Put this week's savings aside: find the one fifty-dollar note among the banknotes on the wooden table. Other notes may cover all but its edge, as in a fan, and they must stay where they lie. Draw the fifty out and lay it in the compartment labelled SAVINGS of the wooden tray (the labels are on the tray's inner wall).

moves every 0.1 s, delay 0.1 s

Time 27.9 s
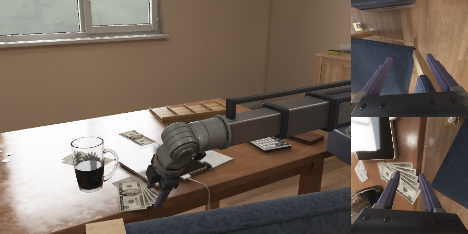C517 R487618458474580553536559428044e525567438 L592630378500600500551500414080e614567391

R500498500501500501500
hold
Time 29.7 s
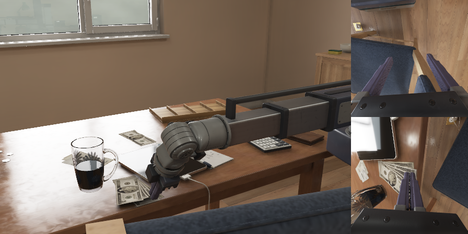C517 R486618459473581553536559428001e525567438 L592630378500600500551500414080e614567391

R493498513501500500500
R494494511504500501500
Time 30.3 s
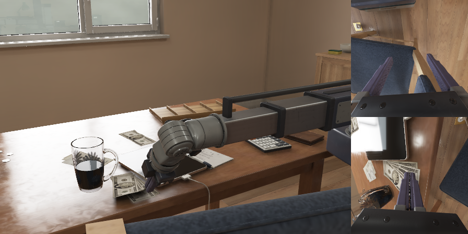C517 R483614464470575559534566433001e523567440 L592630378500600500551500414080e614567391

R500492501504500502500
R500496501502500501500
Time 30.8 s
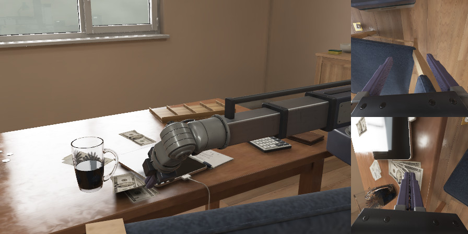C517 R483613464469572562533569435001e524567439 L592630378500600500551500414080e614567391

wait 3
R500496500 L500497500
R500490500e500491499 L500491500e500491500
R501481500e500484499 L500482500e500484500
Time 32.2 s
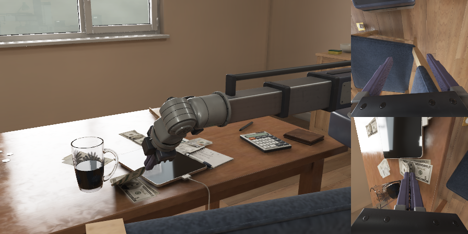C517 R483600464469572562533569435001e524554438 L592617378500600500551500414080e614554391

hold
hold
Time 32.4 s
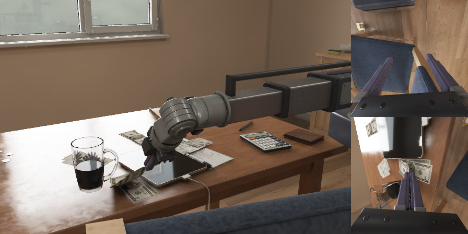C517 R483600464469572562533569435001e524554438 L592617378500600500551500414080e614554391

hold
hold
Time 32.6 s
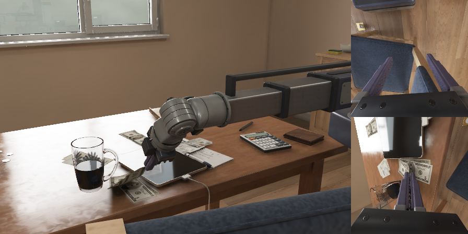C517 R483600464469572562533569435001e524554438 L592617378500600500551500414080e614554390

hold
hold
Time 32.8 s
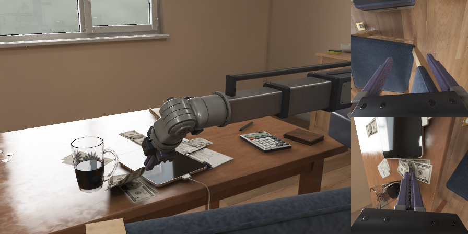C517 R483600464469572562533569435001e524554438 L592617378500600500551500414080e614554390

hold
hold
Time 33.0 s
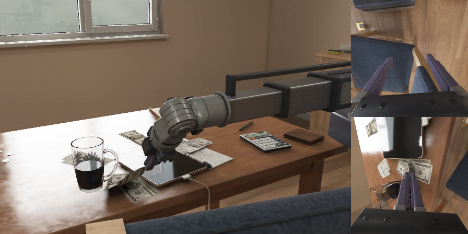C517 R483600464469572562533569435001e524554438 L592617378500600500551500414080e614554390

R503498498
R506497495501500501500
R508497493
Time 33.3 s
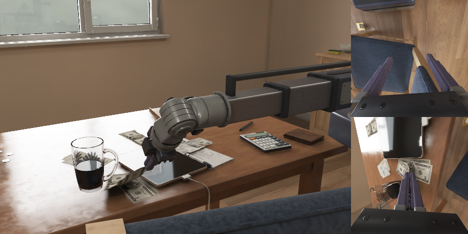C517 R483600464469572562533569435001e524554438 L592617378500600500551500414080e614554391

R508497492501500501500
R507497493
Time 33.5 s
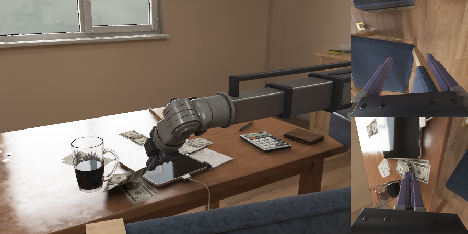C517 R485599463468572562532570436001e526554437 L592617378500600500551500414080e614554391

R507497493502500500500
R507497493
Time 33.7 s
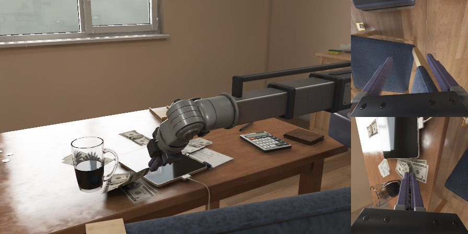C517 R486599461468571563532570436001e528554435 L592617378500600500551500414080e614554391

R508497492501500500500
R508497492501500501500
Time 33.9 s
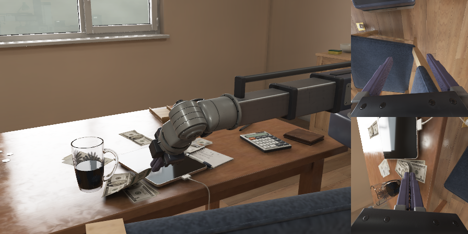C517 R488598460468570564532571437001e529554433 L592617378500600500551500414080e614554391

R507497493
R507497493501500501500
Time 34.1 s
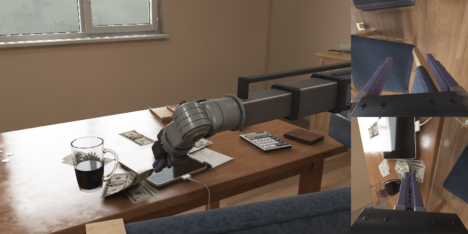C517 R489598458468570564532572438001e530554432 L592617378500600500551500414080e614554391

R507497493
R507497493501500500500
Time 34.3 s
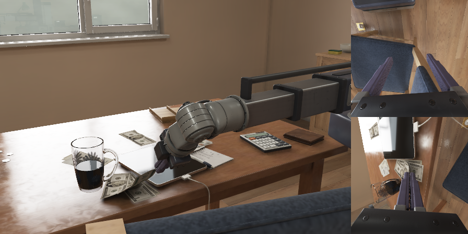C517 R491598457467569564531572438001e532554430 L592617378500600500551500414080e614554391

R507496493502500500500
R507496493502499501500
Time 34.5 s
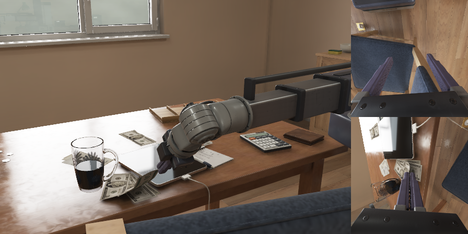C517 R492597455467569565531573439001e533554429 L592617378500600500551500414080e614554391

R507496493502499501500
R507496493502499501500
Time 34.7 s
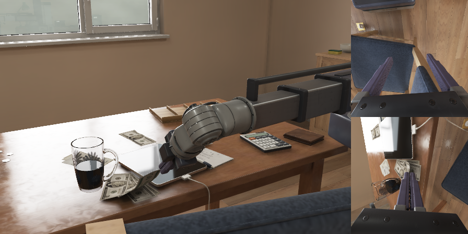C517 R493597454467567566531574440001e535554427 L592617378500600500551500414080e614554391

R506495493502499501500
R506495493502498501500
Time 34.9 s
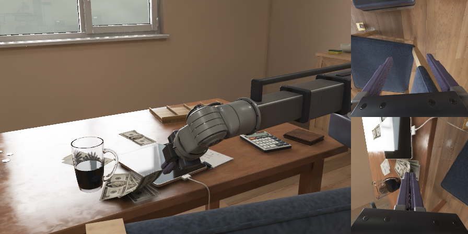C517 R495596452465566567531575441001e537554425 L592617378500600500551500414080e614554391

R506495493502498501500
R507495493502498501500
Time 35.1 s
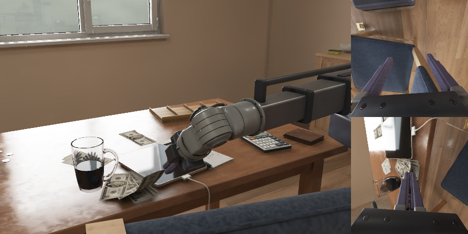C517 R496595450464565567531576443001e539554424 L592617378500600500551500414080e614554391

R506495494502499501500
R506495494502499501500
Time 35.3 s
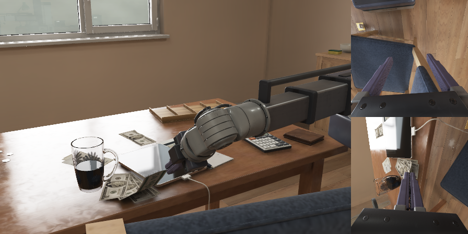C517 R497595449463564567531577444001e540554423 L592617378500600500551500414080e614554391

R507495494502498501500
R508495495502498502500
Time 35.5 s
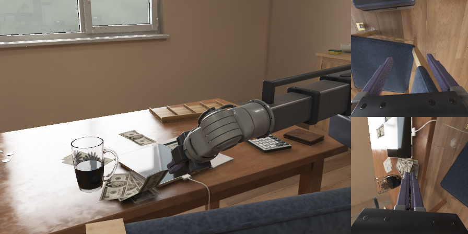C517 R498594448462563568531578445001e542554421 L592617378500600500551500414080e614554391

R509495497502497502500
R510495499502497501500
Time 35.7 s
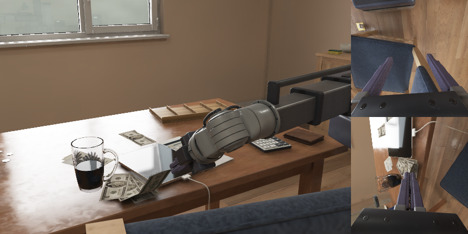C517 R500593447460561568531579447001e544554420 L592617378500600500551500414080e614554391

R511495501502497501500
R512495502502497501500
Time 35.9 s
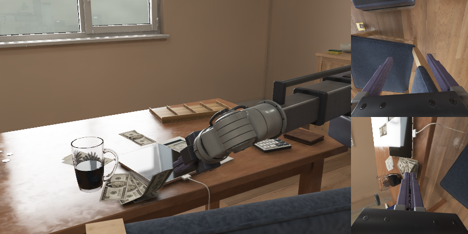C517 R502592446458560568532580449001e547554420 L592617378500600500551500414080e614554391

R512495504502496501500
R511494505502496502500
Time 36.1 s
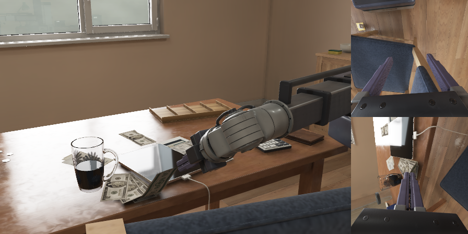C517 R505591447456559568532581451001e550554421 L592617378500600500551500414080e614554391

R510492505503496502500
R509487505506496504500
